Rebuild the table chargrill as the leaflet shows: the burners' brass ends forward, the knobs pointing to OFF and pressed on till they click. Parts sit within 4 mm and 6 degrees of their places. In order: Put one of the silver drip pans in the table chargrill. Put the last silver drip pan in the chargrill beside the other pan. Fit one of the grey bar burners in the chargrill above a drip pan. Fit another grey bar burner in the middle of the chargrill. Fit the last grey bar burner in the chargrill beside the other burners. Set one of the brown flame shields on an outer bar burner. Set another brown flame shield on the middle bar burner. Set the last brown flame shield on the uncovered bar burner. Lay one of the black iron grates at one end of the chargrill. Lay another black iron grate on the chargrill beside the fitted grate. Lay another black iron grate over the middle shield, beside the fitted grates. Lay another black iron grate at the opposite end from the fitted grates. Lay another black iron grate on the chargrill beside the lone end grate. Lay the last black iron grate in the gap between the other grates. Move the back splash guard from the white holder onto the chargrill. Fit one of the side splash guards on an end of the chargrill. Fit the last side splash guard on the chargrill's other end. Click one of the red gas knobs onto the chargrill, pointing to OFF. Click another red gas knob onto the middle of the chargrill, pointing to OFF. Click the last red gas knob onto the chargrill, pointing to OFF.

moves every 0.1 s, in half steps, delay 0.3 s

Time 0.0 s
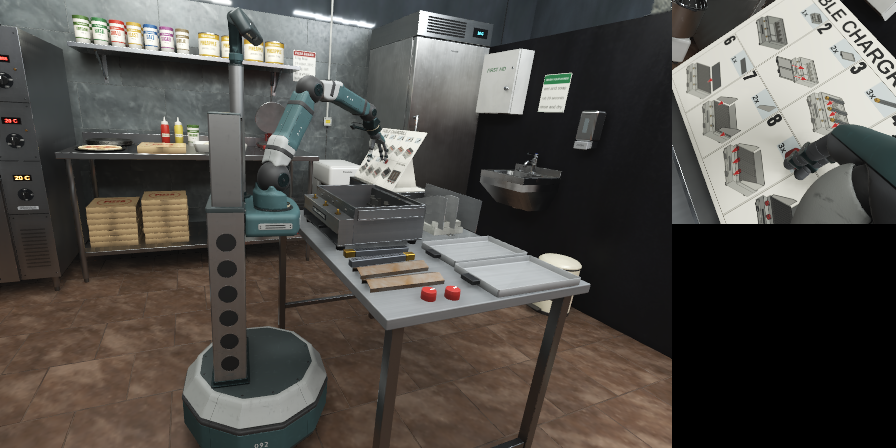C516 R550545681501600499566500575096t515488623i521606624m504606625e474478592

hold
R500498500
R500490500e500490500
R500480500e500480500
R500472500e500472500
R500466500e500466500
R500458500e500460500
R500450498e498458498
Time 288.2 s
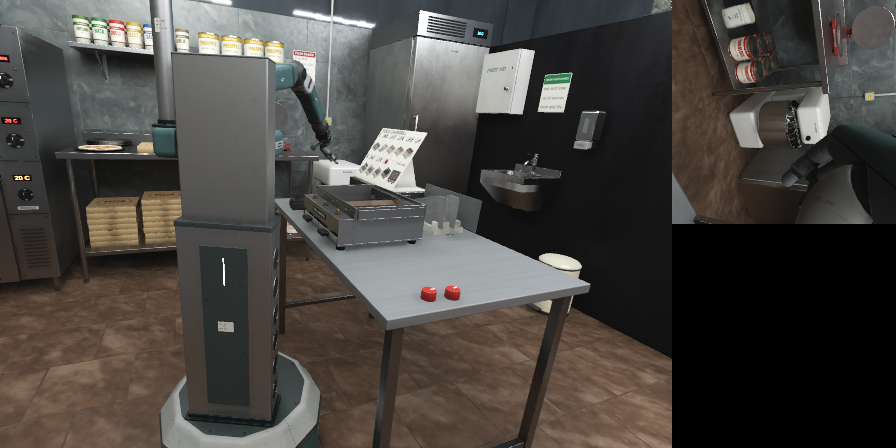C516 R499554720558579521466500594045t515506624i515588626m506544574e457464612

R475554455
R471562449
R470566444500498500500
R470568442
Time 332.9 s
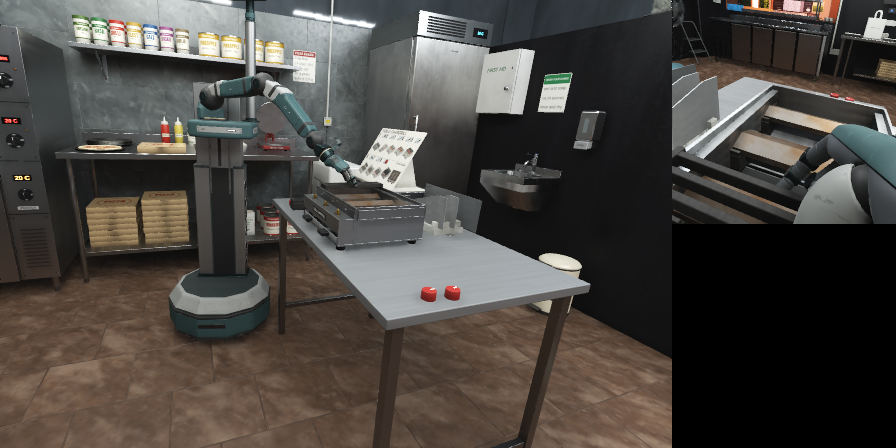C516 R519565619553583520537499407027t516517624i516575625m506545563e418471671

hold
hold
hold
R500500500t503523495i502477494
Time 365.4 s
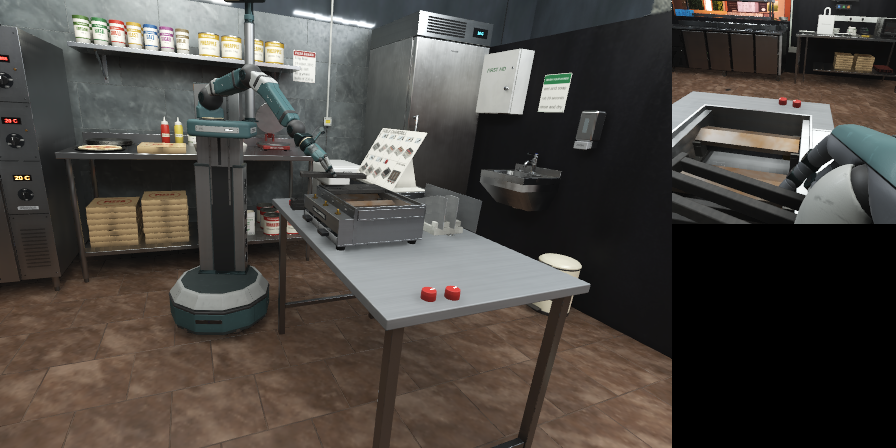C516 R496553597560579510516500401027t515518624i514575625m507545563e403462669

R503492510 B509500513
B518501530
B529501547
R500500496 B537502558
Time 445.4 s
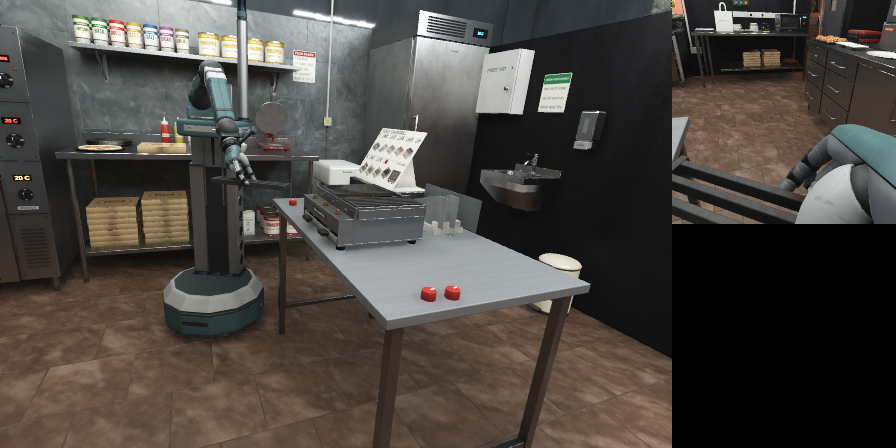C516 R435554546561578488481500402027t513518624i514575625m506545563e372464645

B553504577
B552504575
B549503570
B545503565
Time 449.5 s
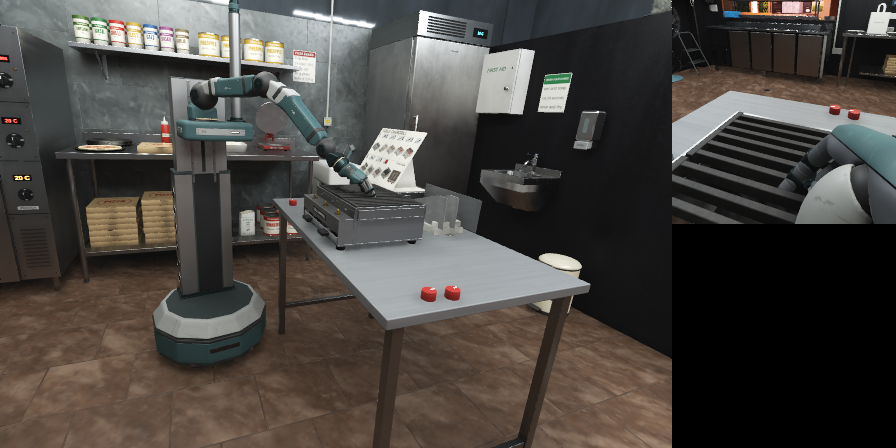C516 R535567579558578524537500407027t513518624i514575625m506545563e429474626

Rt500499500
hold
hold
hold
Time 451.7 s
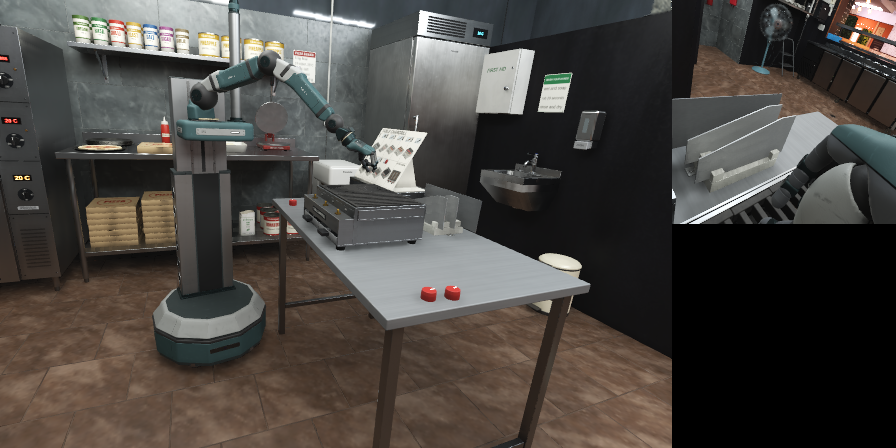C516 R538550625530593523578490438005t515532623i516561624m507543573e430452645

R506494557491482505500t500507498i500495498m500500499
R504494539494488503500t499498501i499502501m500500501
R502496522498494502500t500506498i501494498m500500498
Rt501512496i502488496m500500497
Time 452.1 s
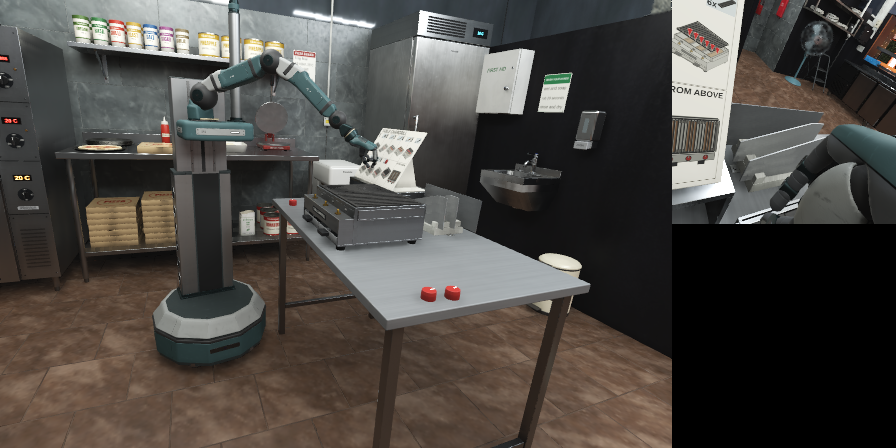C516 R539548642521596519589489455000t516536623i516558624m507543573e430450652

Rt500498501i500503501m499500501
R500500500t499491503i498509503
Rm500500502
Rm500501501
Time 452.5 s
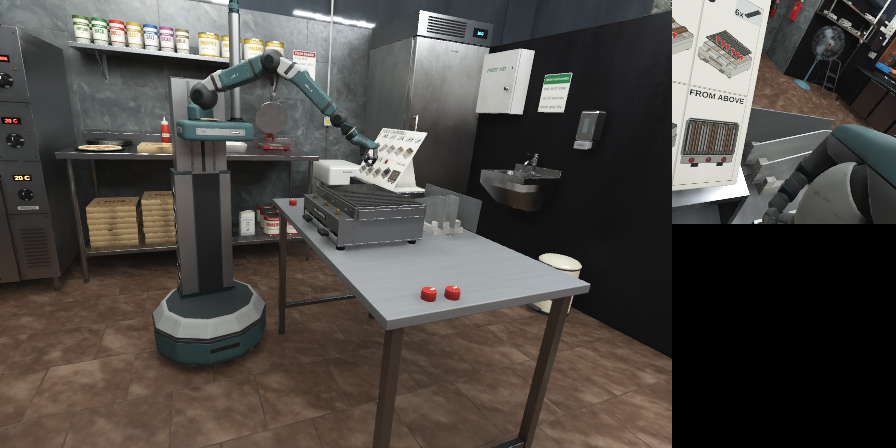C516 R539547645519596518591490459000t516542621i517552622m507543571e431449655

R500502500
Rm500500501
hold
hold
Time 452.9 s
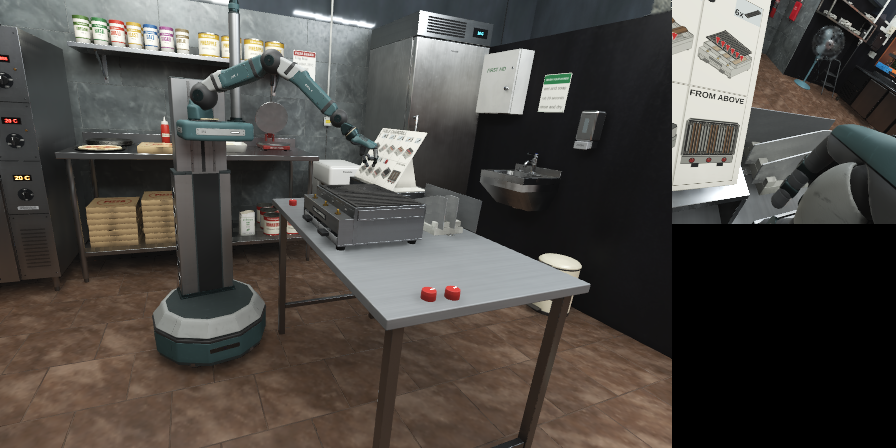C516 R539547646519596518591490459004t515533624i515561625m506544574e431449655

R500500498 B498500496
B493500483
B487500466
R498498498 B480501451
R498498498 B476501440
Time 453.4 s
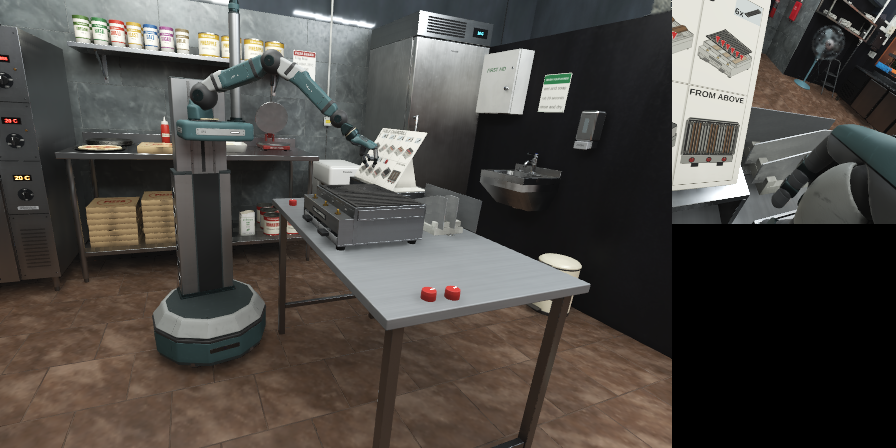C516 R539548645519596518591490459005t515532624i515561625m506543575e431450655

B473502435
R498498500 B473502435
B476501441
R500500500 B480501451
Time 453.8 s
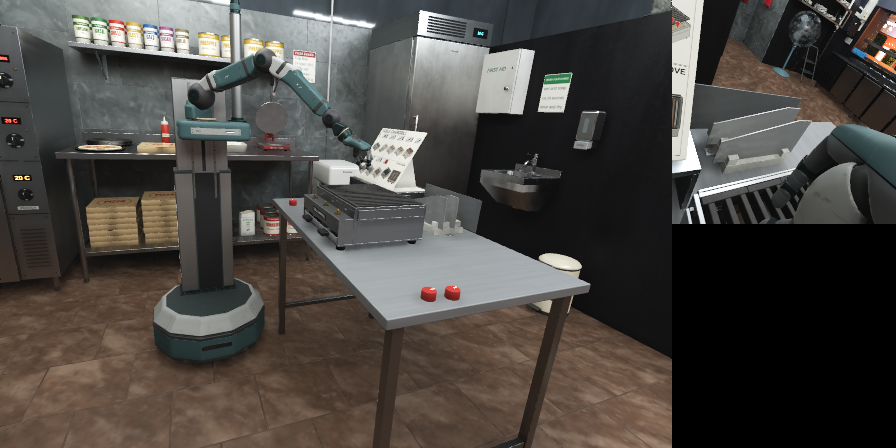C516 R529548626521596515584490447005t515532624i515561625m506543575e423450650

B486501465
R502502500 B493500482
R502500502 B500500497
B507500504
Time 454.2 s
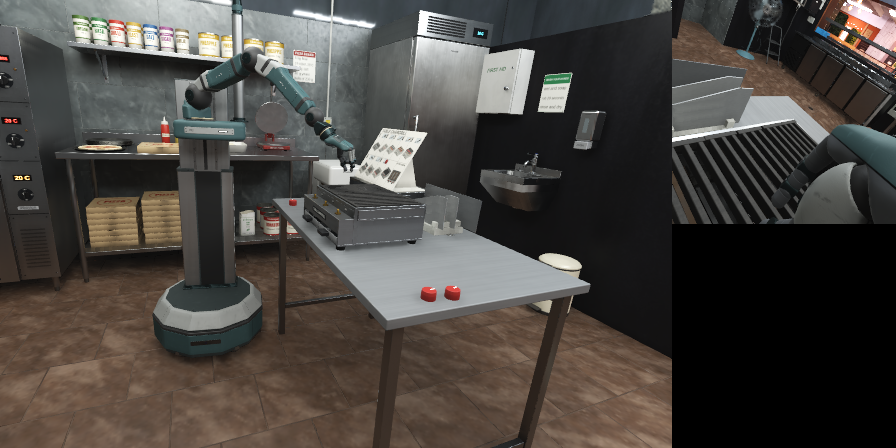C516 R512547604524596511573490433005t515532624i515561625m506543575e412450646

B513500508
B519500511
B525500515
B530501519
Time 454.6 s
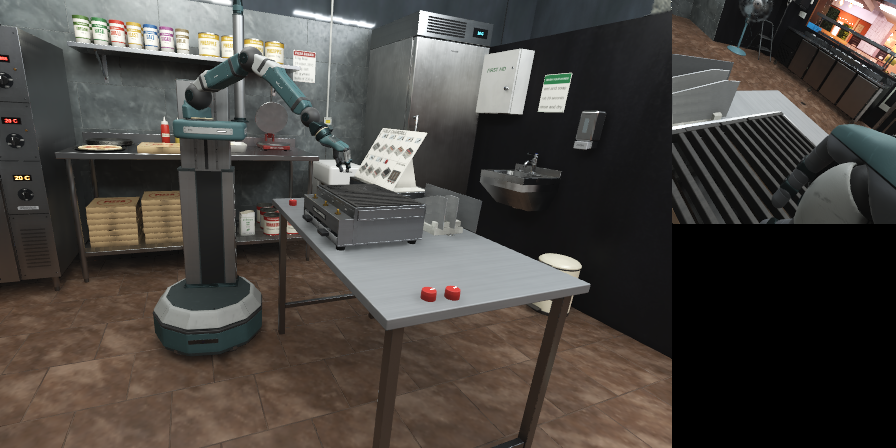C516 R510548601524596511572490431005t515532624i515561625m506543575e411450646

B536501523
R502500502 B541501524
B546501527
B550501531
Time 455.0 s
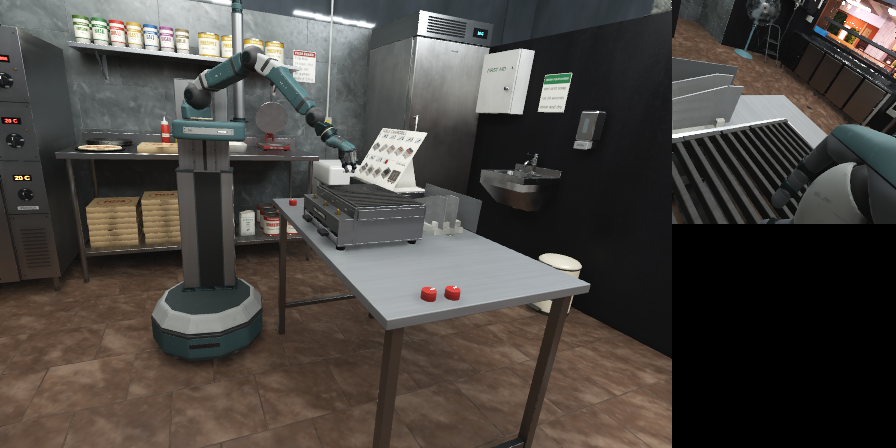C516 R517548598524596512575490434005t515532624i515561625m506543575e415450639

B555502535
B559502538
B562502539
B566502540
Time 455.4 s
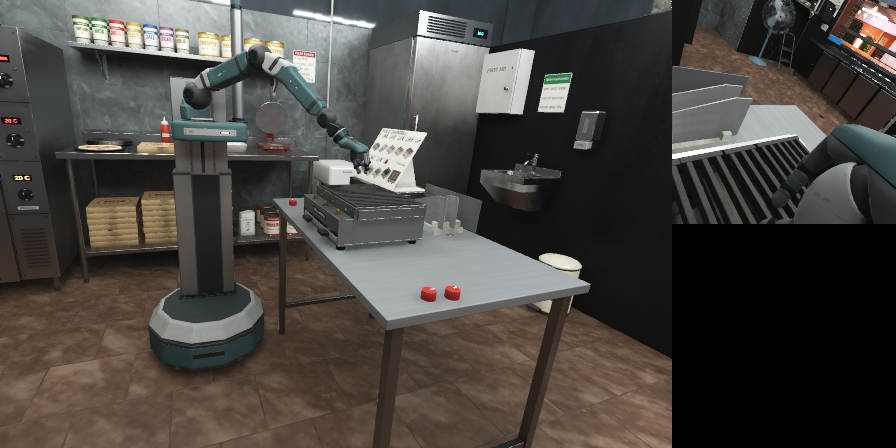C516 R529547595523596514580490441005t515532624i515561625m506543575e424450626

B568503543
B570503545
B572503545
B573503545
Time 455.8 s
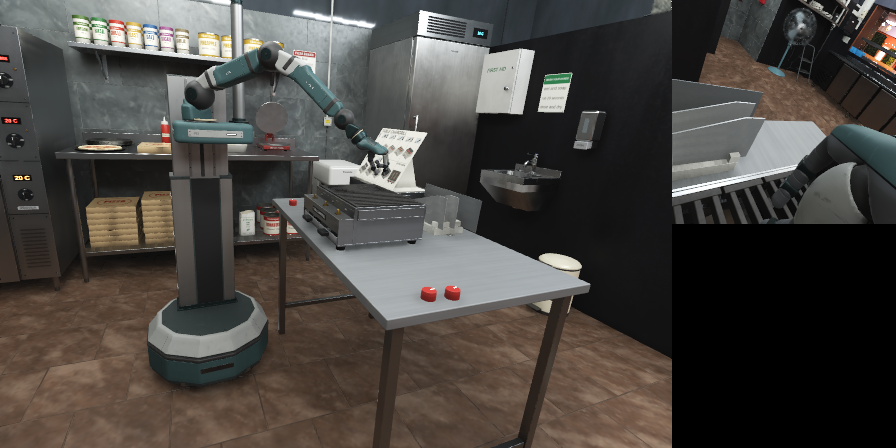C516 R546547592521596516586490451005t515532624i515561625m506543575e439450611

B574503546
R500500502 B574503546
B574503546
B573504546
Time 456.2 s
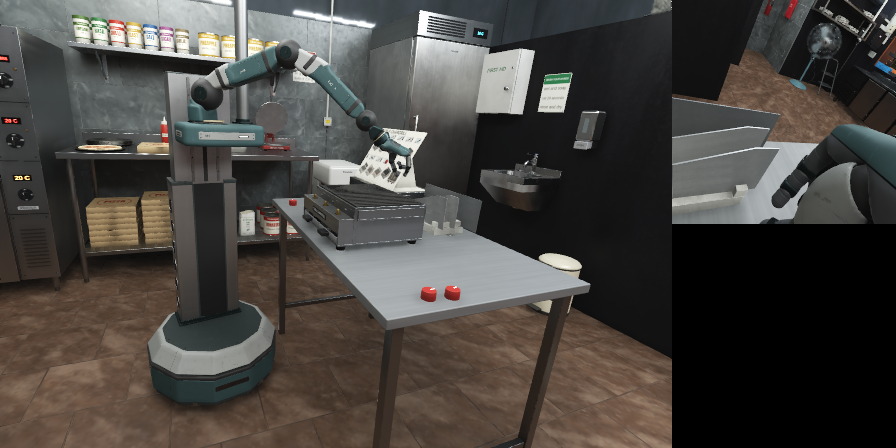C516 R566548591518596519592490463005t515532624i515561625m506543575e457450595

B572503545
B570503542
B567503541
B564503541
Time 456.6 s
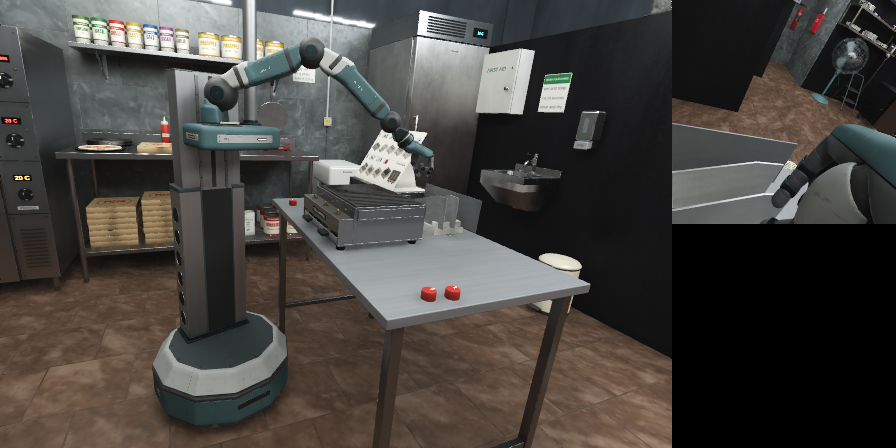C516 R587548593515596522597490476005t515532624i515561625m506543575e478450582

B561503538
R500500500 B558502535
B554502532
B550502530
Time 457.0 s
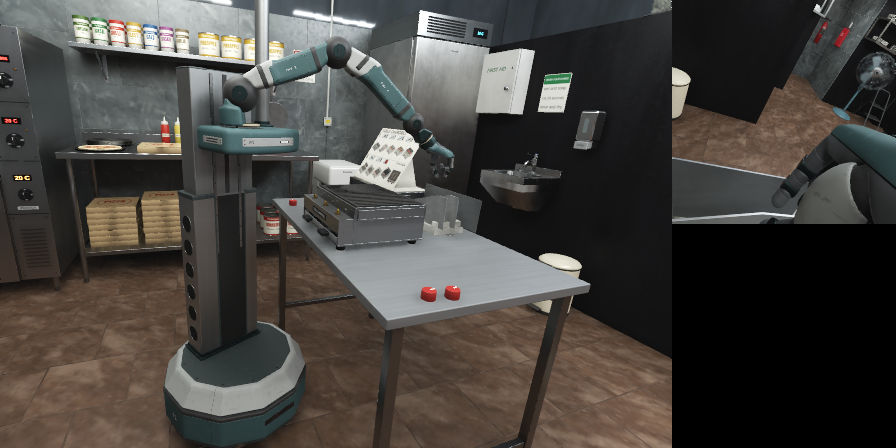C516 R606548597512596523599490489005t515532624i515561625m506543575e499450572

B544502527
B540501524
B535501520
B529501517
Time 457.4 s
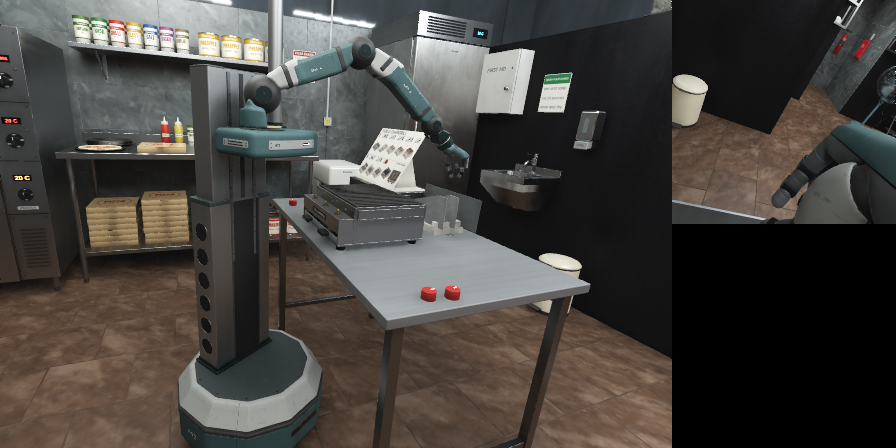C516 R620548602510596525599490499005t515532624i515561625m506543575e517450567

R498498498 B522501514
B516501510
B511501506
R500500500
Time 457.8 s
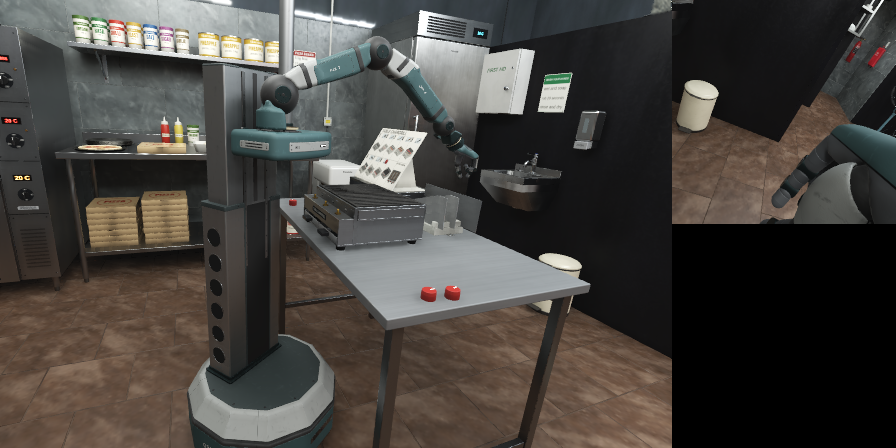C516 R630548606508596525599490506005t515532624i515561625m506543575e529450564

hold
hold
hold
hold
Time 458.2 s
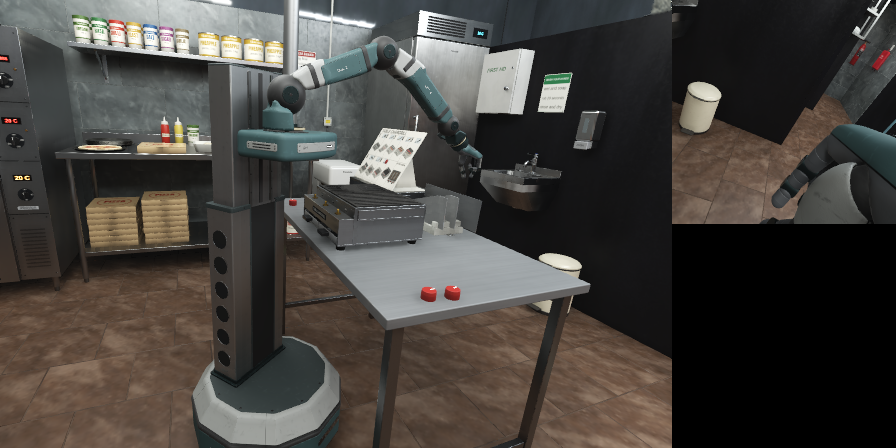C516 R633548607508596525599490508005t515532624i515561625m506543575e533450562

hold
hold
hold
hold
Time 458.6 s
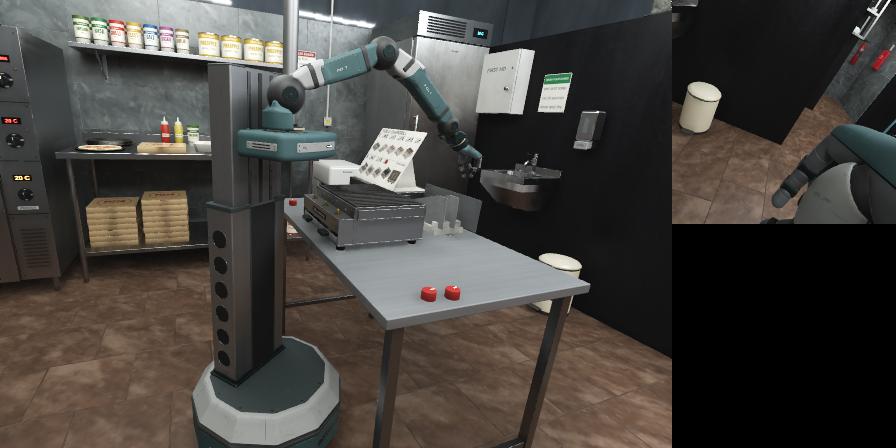C516 R633548607508596525599490508005t515532624i515561625m506543575e533450563

hold
R489502509498496500500 B500500500
R478504520494490499500
R467506529490484499500
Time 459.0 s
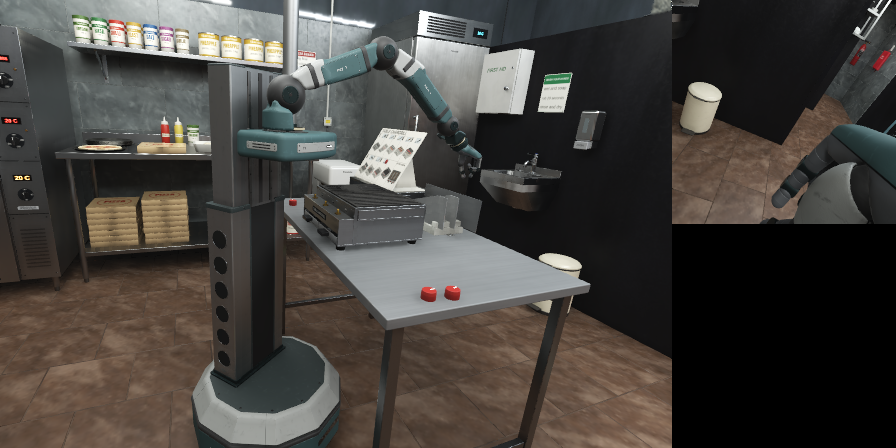C516 R633548607508596525599490508005t515532624i515561625m506543575e533450563

R462508534490482499500
R464518532490484499500
R471528527492486499500
R482532516496492500500
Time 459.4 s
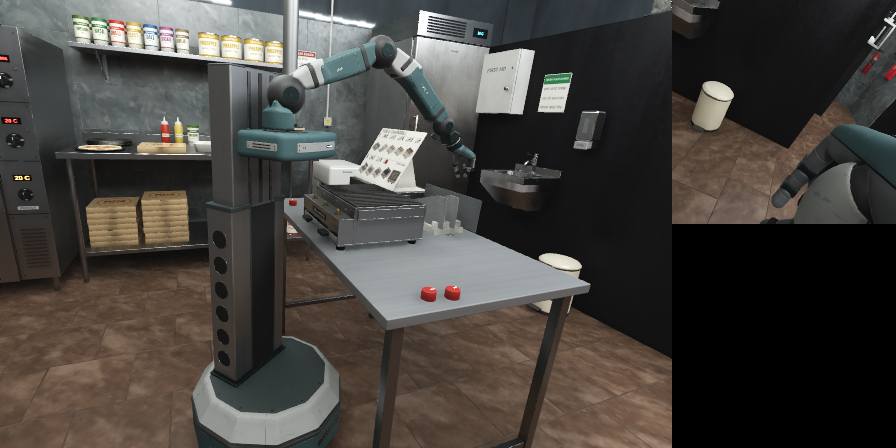C516 R627549612507598521598490517005t515532624i515561625m506543575e532448565

R491528507498496500500
R498516504
hold
hold
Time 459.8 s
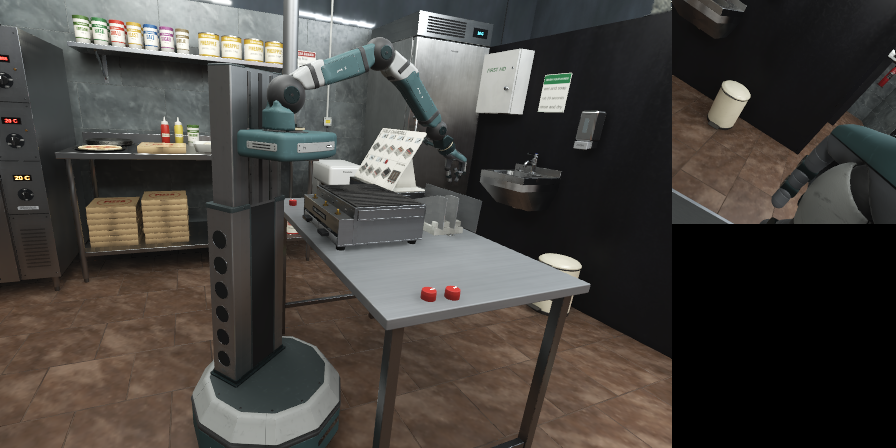C516 R622555616506598517596490526005t515532624i515561625m506543575e531449568

hold
R500518500500500502500
R502536500497500506500
R502548500
R500550500
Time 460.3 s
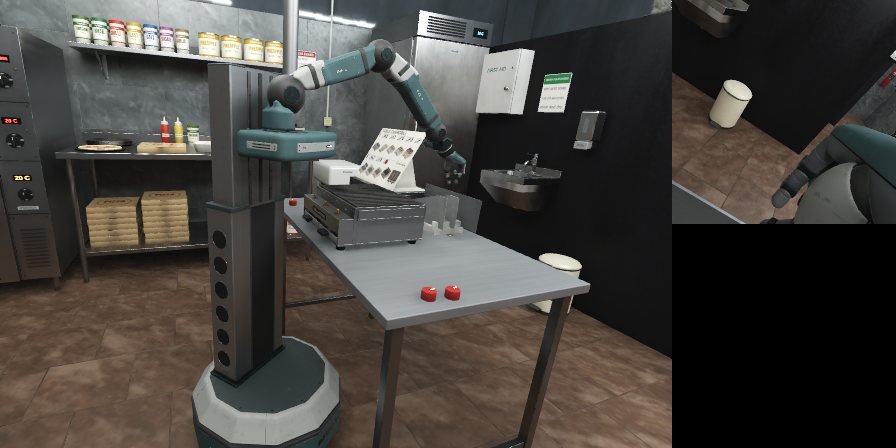C516 R622556616506598517596490526005t515532624i515561625m506543575e531451568

R498542500
R500530500
R500516500
hold
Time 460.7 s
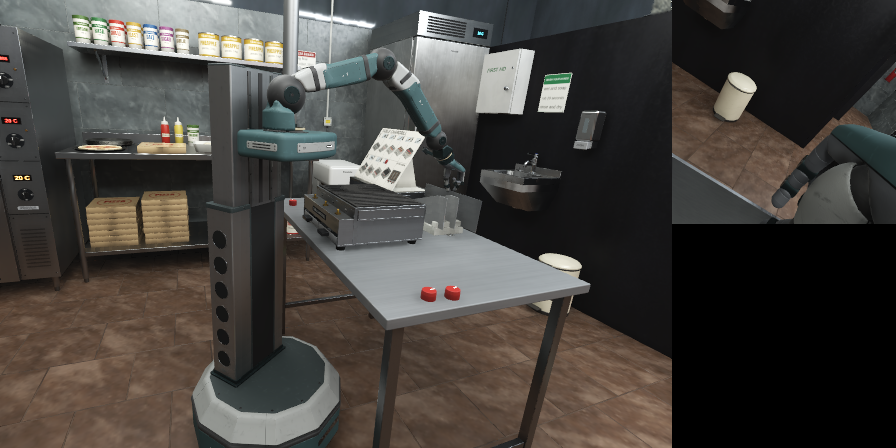C516 R622565617503599515596493526005t515532624i515561625m506543575e534458569

hold
Rt500505500i500496500
hold
Rt500505500i500496500
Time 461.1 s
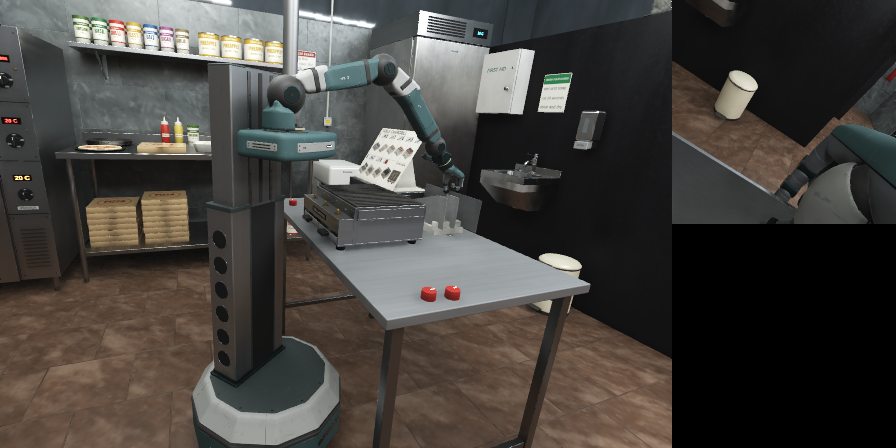C516 R622570617503599515596493526005t515532624i515561625m506543575e535461570

Rt500505500i500496500
Rt500504500i500496500
Rt500504500i500495500
hold
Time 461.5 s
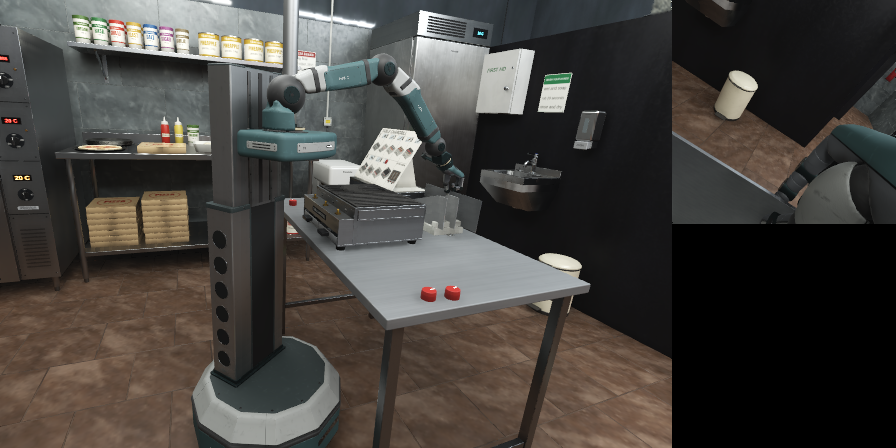C516 R622570617503599515596493526000t515537624i516557625m506543575e535461570

Rt501510496i502490496m500500498
Rt503520491i504480490m500500497
Rt504528486i506474485m500500497
Rt503526487i505475486m500500497
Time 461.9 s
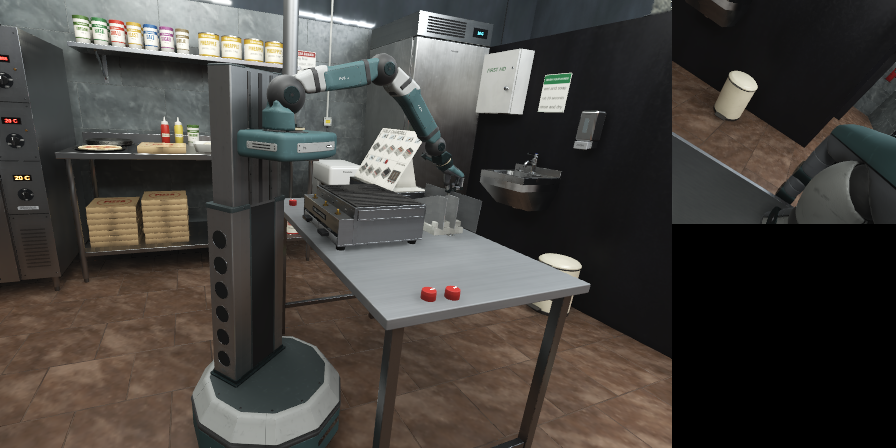C516 R622569617503599515596493526000t515540625i516554626m506543574e535461570

Ri505474487m500500497
Rm500500497
Rm500500497
hold
R500496500i505474486m500500497
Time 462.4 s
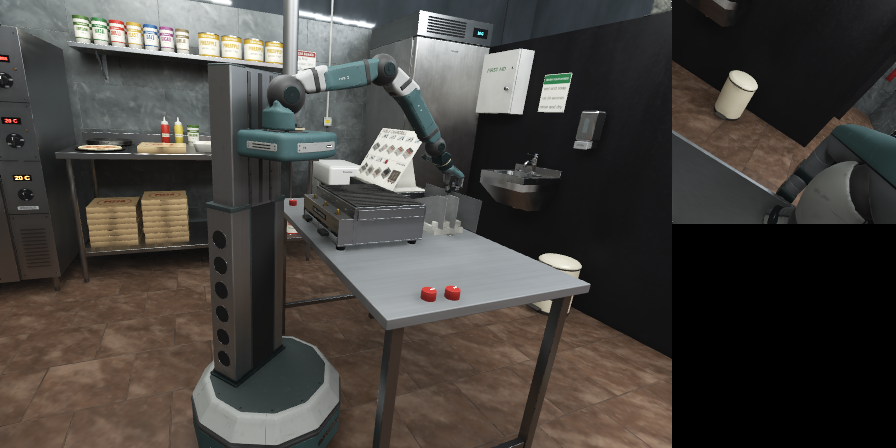C516 R622570617503599515596493526000t515542624i517553625m506544570e535461570

hold
Rt504526488m500500497
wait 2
R500482500m500501498
R500468500
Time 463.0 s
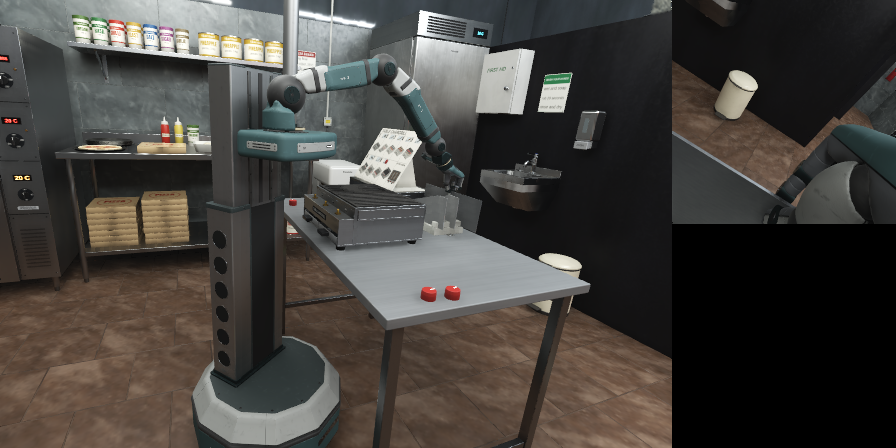C516 R622570617503599515596493526000t515542624i517553625m506544565e535461570

R500448500
R498432500
R500424500
R498424500
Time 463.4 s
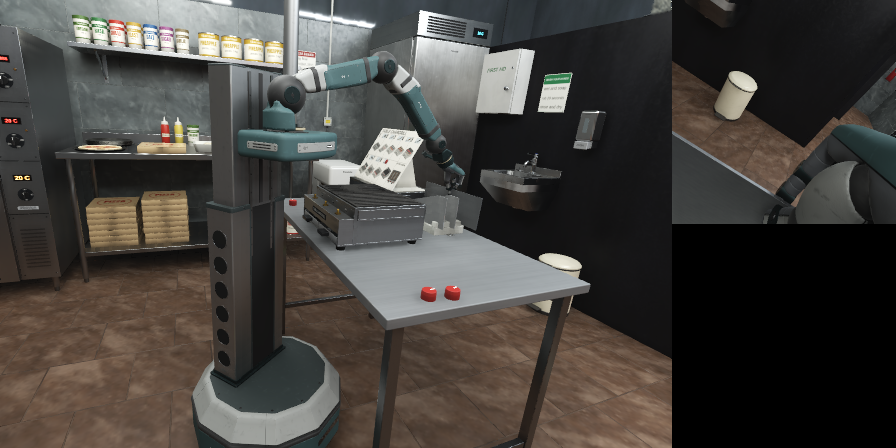C516 R622566617503599515596493526000t515542624i517553625m506545563e534459570

R498418500
R500410500
R506406503
R513408505
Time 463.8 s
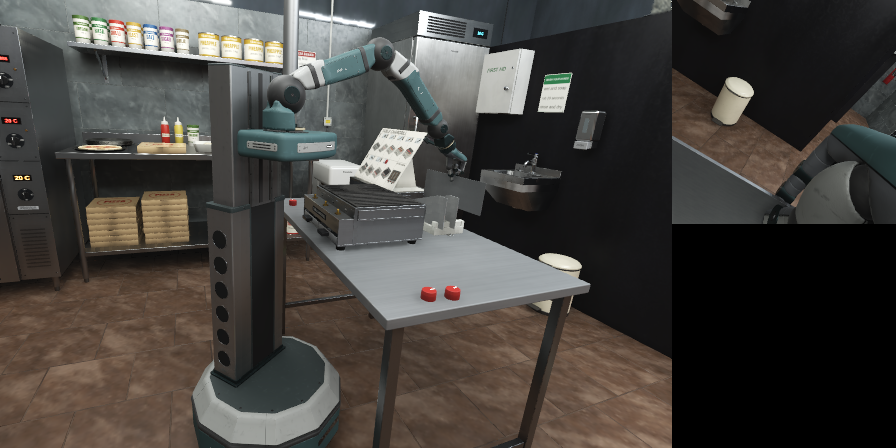C516 R622551617503599515596493526000t515542624i517553625m506545562e531449568

R521412510
R527412513
R529412513
R529410513
